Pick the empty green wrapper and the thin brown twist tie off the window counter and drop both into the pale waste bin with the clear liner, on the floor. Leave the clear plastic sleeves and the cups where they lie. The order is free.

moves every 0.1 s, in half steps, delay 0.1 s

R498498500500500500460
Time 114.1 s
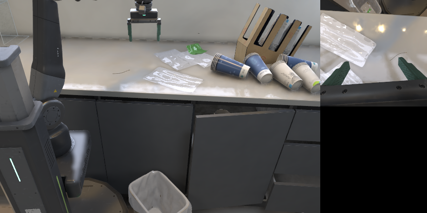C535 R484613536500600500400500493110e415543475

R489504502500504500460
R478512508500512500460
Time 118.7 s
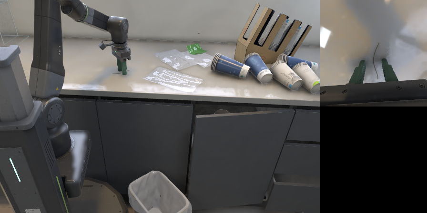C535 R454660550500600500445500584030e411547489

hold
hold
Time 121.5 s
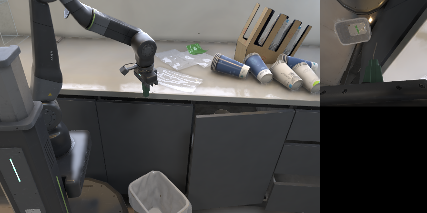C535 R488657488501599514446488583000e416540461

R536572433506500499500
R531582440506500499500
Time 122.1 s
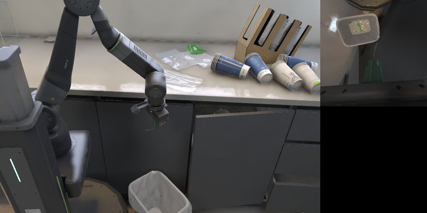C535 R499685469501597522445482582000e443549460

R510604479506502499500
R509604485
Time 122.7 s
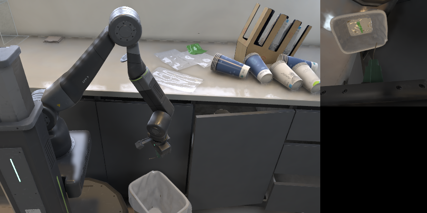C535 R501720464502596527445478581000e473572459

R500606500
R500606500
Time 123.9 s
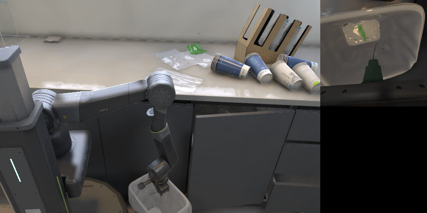C535 R501778465502596528445478581000e501628458

hold
hold
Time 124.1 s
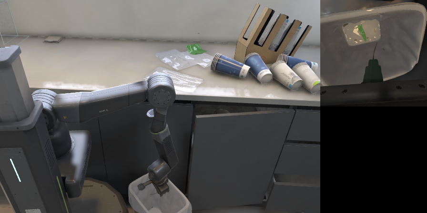C535 R501779464502596528445478581000e501629458

hold
hold
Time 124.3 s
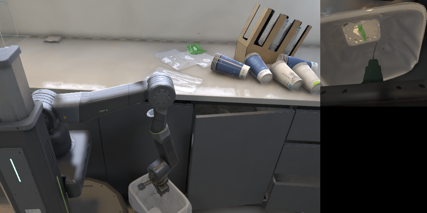C535 R501779464502596528445478581000e501629458

hold
hold
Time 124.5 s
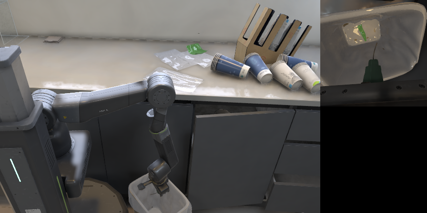C535 R501779464502596528445478581000e501629458

R500500502
hold
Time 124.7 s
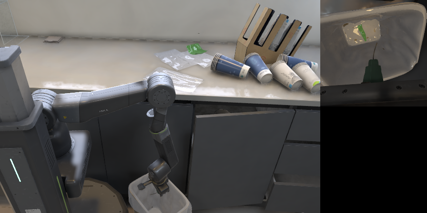C535 R501779464502596528445478581000e501629458

hold
hold
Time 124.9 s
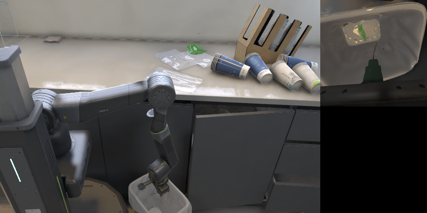C535 R501779465502596528445478581000e501629458

R498498500500500500532
hold
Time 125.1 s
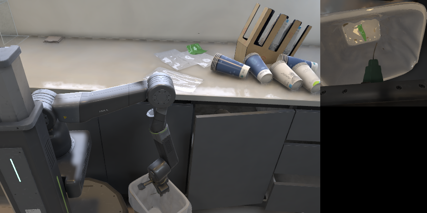C535 R501779465502596528445478581000e501629458

hold
R500500500
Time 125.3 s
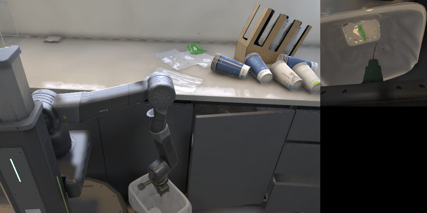C535 R501779465502596528445478581000e501629458

hold
hold
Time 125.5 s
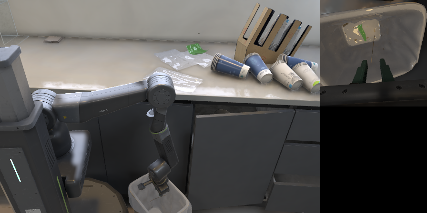C535 R501779465502596528445478581032e501629458

hold
hold
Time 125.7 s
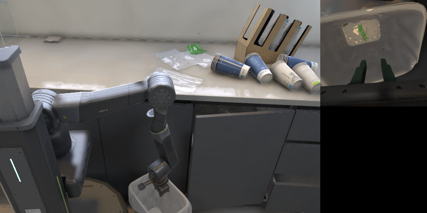C535 R501779465502596528445478581032e501629458

R500482500
R500462500
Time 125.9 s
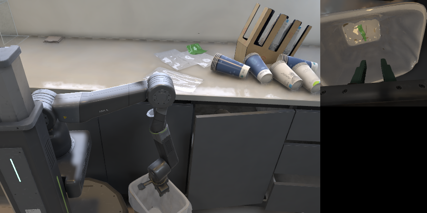C535 R501779465502596528445478581032e501629458

R500440500
R500420500
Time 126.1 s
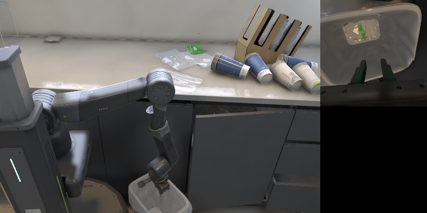C535 R502774465502596528446478581032e501625458

R500402502
R498392502
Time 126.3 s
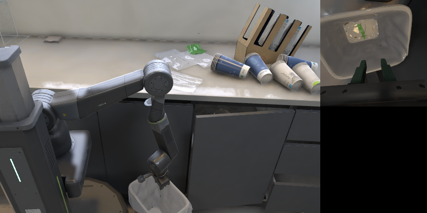C535 R502764464502596528445478581032e499616458

R498388502
R500388500
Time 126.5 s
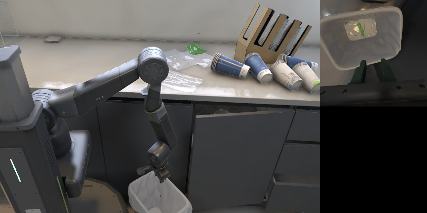C535 R501751465502596528445478581032e494605459

R500388500499500496500
R500388500499500494500
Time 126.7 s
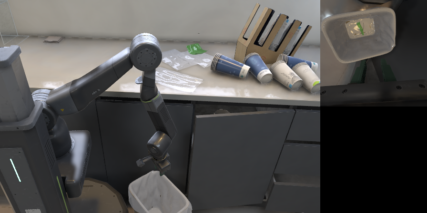C535 R502739465503596528445478581032e489593459

R502388500497498491500
R502388502497498491500
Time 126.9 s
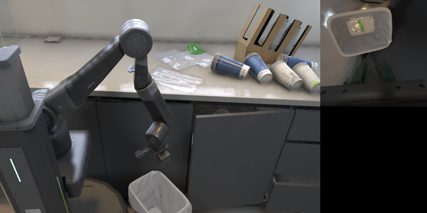C535 R502726464505596527445480581032e481581459

R501388504498498489500
R501390506498498489500
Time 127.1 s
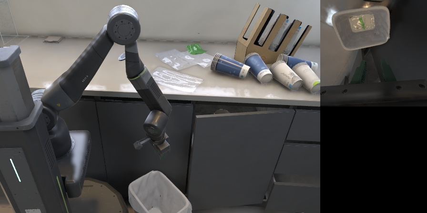C535 R502714465509596526443483581032e472571459

R502390513498498489500
R503390519498498487500
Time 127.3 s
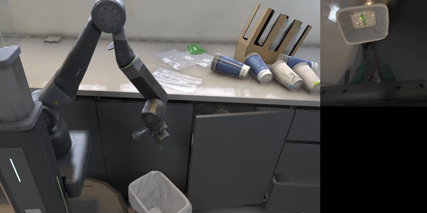C535 R502702465512596525442486580032e462561459

R503390527498498486500
R504392533498498487500
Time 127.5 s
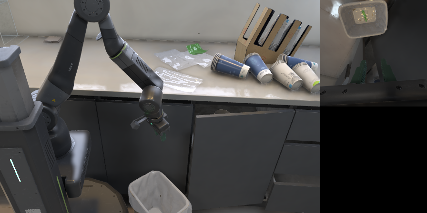C535 R503689468517595525441490580032e450553459

R507396542498498487500
R505402552498498486500
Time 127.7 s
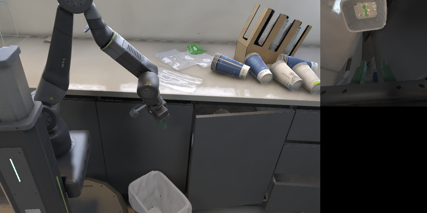C535 R503677472522595524440493580032e438547459

R505408564496498485500
R508414572496498485500
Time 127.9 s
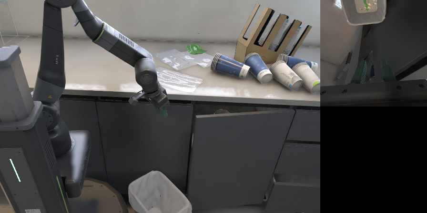C535 R504667478527593523439498579032e428543459

R510424583499498484500
R509432589499498484500
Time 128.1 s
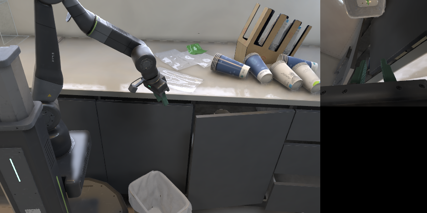C535 R505657486532592522438502579032e420541460

R508444597498498486500
R508452603498498486500
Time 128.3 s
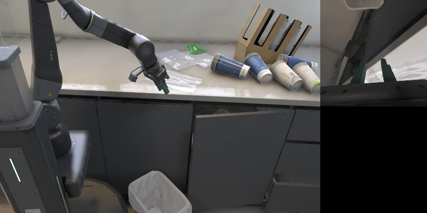C535 R506652494536591522438506578032e416540461

R510462605499498484500
R510472607499496484500
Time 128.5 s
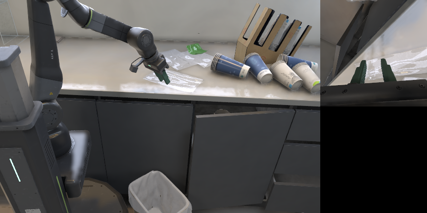C535 R507646508542588521438511578032e414540463

R509480609498496486500
R509486611498498486500
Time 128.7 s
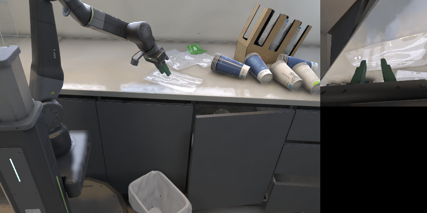C535 R508643520547586521438516577032e415541467

R509490611499498484500
R509494611499498484500
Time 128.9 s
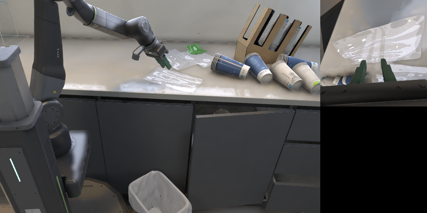C535 R510641533552583520438520576032e417543473

R509496609498498486500
R509498609498498486500
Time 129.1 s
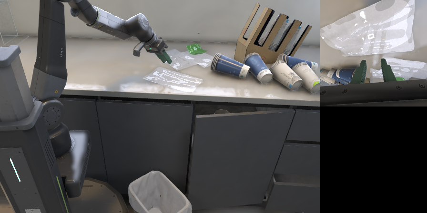C535 R511641545557580520439524576032e420545480

R509498611498498486500
R507498611498496487500
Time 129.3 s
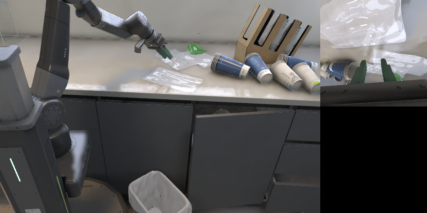C535 R512641558561577519440528575032e422548487

R507496611498496487500
R509496609500498488500
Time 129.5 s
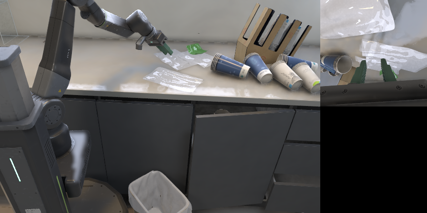C535 R513641570564575519441532574032e424552495

R511498610500498488500
R516498608500498488500
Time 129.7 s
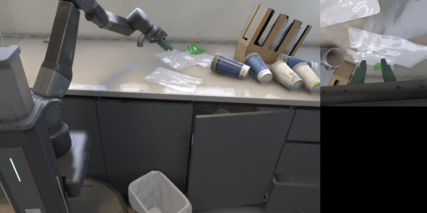C535 R514641583567572519442535573032e426558503

R522502607498498487500
R529506602500498490500
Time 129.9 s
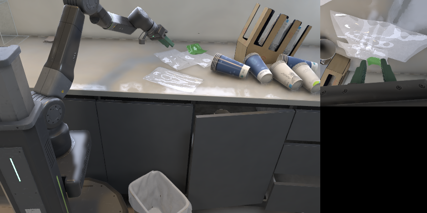C535 R516641595570569519443538573032e427564512

R537512590501498494500
R544514573501498496500
